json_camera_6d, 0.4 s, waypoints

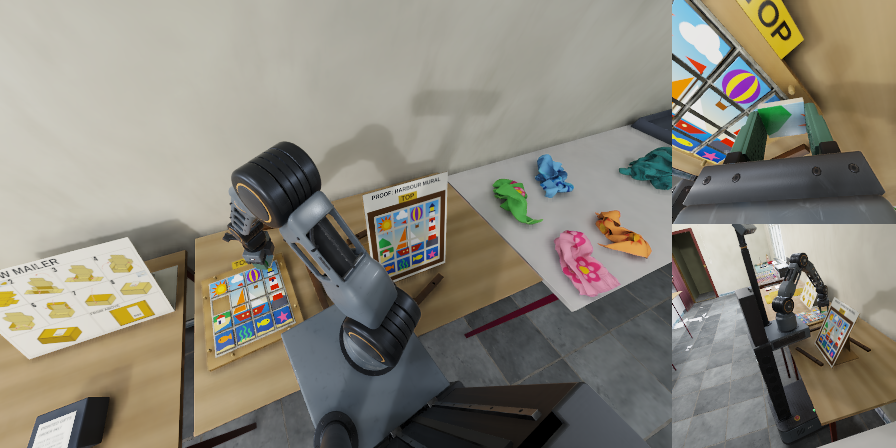R -247 119 767, 0 60 80, 8 -80 59, 48. Base. Camera 753, 0 -60 -80
{"arm": {"position": [-0.247, 0.119, 0.767], "rotation": [-0.997, -0.060, 0.050, 0.078, -0.800, 0.594], "gripper": 0.048}, "base": [0.000, 0.000, 0.000]}

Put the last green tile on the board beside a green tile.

{"arm": {"position": [-0.342, 0.207, 0.707], "rotation": [-0.956, 0.235, -0.176, -0.294, -0.766, 0.572], "gripper": 0.043}, "base": [0.000, 0.000, 0.000]}
